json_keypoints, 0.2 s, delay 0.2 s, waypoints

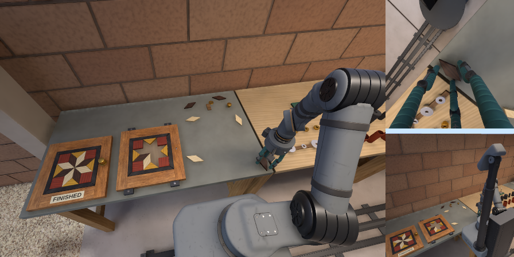R 335 -252 19, -1 1 -100, 6 100 1, 56. Base. Head -10 52. Camera 14 156 768, 61 -11 -79, -17 -99 0
{"arm": {"points": [335.8, -253.4, 139.5, 332.7, -290.2, 19.1, 337.5, -214.0, 19.9]}, "base": [0.0, 0.0, 0.000], "head": [-0.173, 0.908]}

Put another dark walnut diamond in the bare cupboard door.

{"arm": {"points": [336.0, -253.5, 140.0, 333.5, -280.8, 19.7, 337.1, -223.6, 20.3]}, "base": [0.0, 0.2, 0.000], "head": [-0.175, 0.907]}
